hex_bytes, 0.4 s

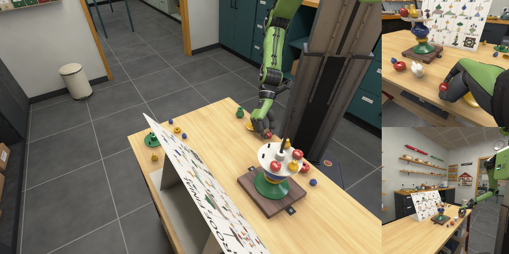R 256 614 607, 28 87 -42, -83 0 -56, 11, tips 15 28 124, 16 64 125, 7 44 73, -10 41 65. Camera 1403, -5 67 74, 100 8 0

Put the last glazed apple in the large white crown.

99B8635CE8227E984BFFF8018197FD7FE7E47F78018027E28008017E1
